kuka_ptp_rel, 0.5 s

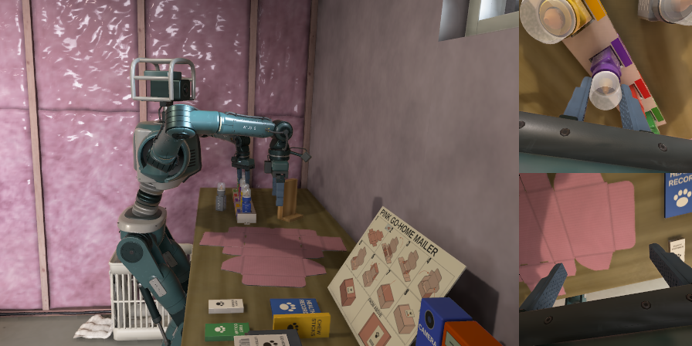R joints -26 122 25 94 118 -84 17, 434 -416 1081, 0 0 -100, 0 -100 0, 110. L joints 110 77 -113 129 -94 85 -82, 351 319 954, 6 7 -100, -72 69 0, 36. Torso joints 392. Base. Camera 283 -1680 1424, 7 98 -21, 100 -6 4

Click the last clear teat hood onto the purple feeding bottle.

R: PTP_REL {A1 -0.25, A2 0.25, A3 0.13, A4 -0.19, A5 0.14, A6 0.04, A7 -0.01}
L: PTP_REL {A1 -2.20, A2 0.22, A3 -0.55, A4 -2.97, A5 2.73, A6 -2.14, A7 -3.00}
L: GRIP(30.5)
